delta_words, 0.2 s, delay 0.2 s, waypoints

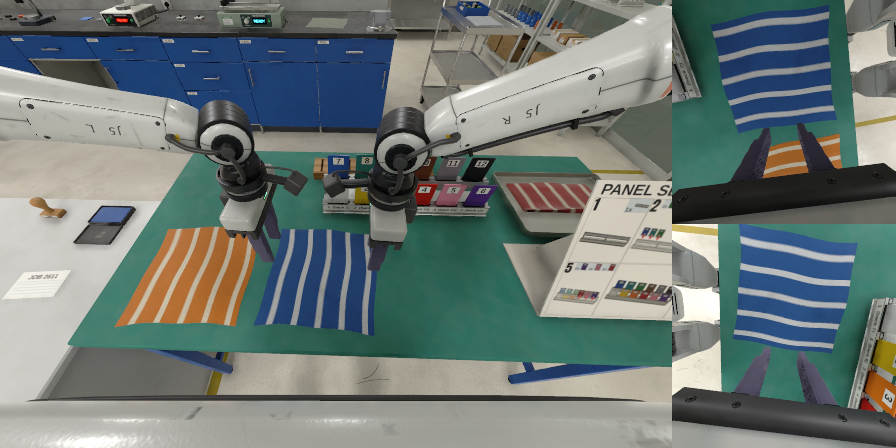R 78 421 252, 0 100 0, 9 0 100, 46. L -138 422 272, 0 100 0, -9 0 -100, 46. Base. Head 0 52. Camera 538, 0 79 62, 100 0 0

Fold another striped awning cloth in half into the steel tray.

R down 71 tipaway 4 ccw 2 L left 1 down 70 tipaway 4 ccw 2 B500500500 E499498
